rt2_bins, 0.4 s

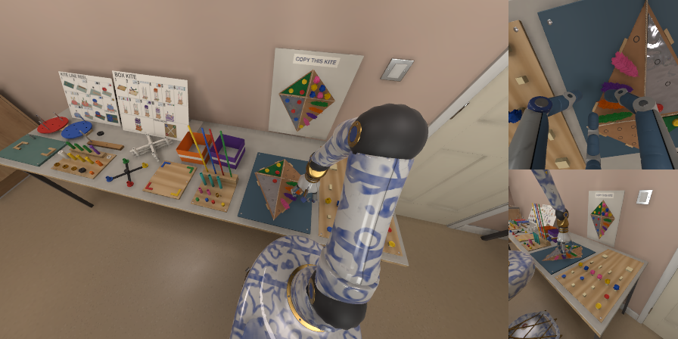R 435 46 817, 1 1 -100, 66 75 1, 39, tips 0 -27 147, 24 14 146, -23 14 146. Base. Camera 12 170 1520, 58 15 -80, 25 -97 0

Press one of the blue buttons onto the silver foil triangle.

0 74 57 127 127 128 128 185 128 128 128 128 128 128 128 128 128 128 128 128
